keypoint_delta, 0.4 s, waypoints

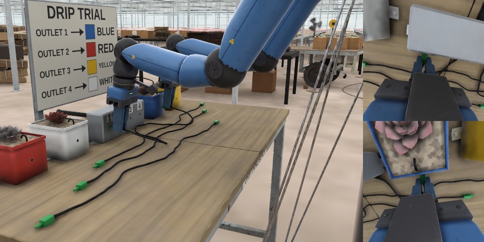R -50 288 1360, -14 99 6, 40 0 92, 12. L -182 293 1055, -14 99 5, 39 1 92, 12. Base. Camera 1144, 0 25 97, 100 -1 0

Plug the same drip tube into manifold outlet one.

R493500503505500510496501488 L493500503495499488505499510 B500500500
